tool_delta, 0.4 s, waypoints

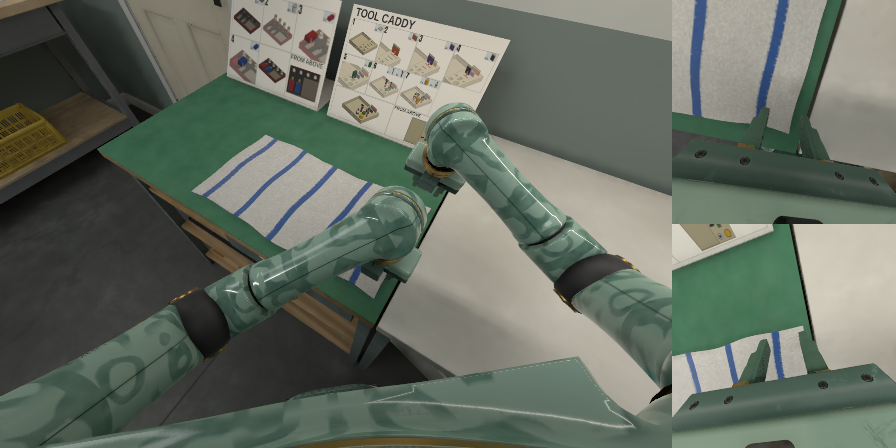R 205 455 410, 13 93 35, 84 9 -54, 41. L 83 484 225, 7 98 16, 84 3 -54, 41. Base. Head -8 56. Camera 1345, 0 83 56, 100 0 0

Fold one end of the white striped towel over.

R457514536495476499500 L496504523500497500500 B500500500 E501500
